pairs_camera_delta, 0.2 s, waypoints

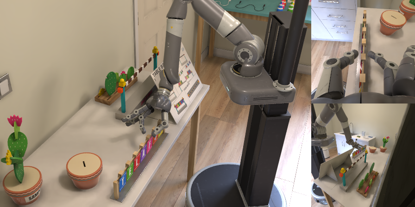R -28 122 1718, -34 90 -28, -91 -24 34, 26, tips 0 -26 176, 30 122 159, 0 24 178, -30 123 159. Base. Camera 2001, 1 -83 -56

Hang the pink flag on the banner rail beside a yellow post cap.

position x=-2 y=+18 z=+13 rotation rx=+0.0 ry=+0.4 rz=+0.2 grip=-1 thumb thumb_x=+0 thumb_y=+0 thumb_z=+0 index index_x=+0 index_y=+4 index_z=-4 middle middle_x=+0 middle_y=+0 middle_z=+0 ring ring_x=+0 ring_y=+3 ring_z=-2
